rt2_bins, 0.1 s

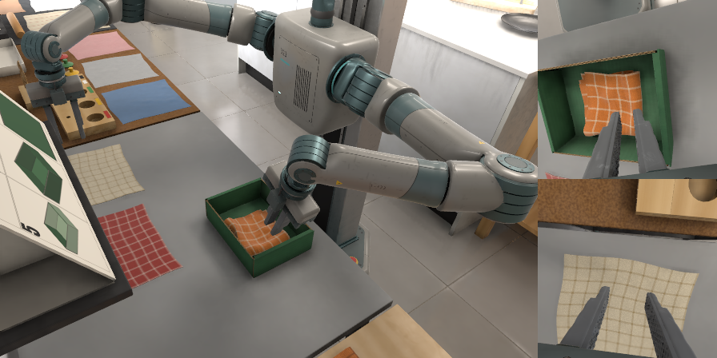R 728 -240 873, -1 1 -100, -100 6 1, 50. L 430 347 871, 0 -34 -94, -1 94 -34, 17. Base. Camera 826 875 1549, -45 -63 -64, -83 55 4

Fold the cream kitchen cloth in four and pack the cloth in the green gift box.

0 128 128 128 128 128 128 156 129 126 135 135 128 128 209 128 128 128
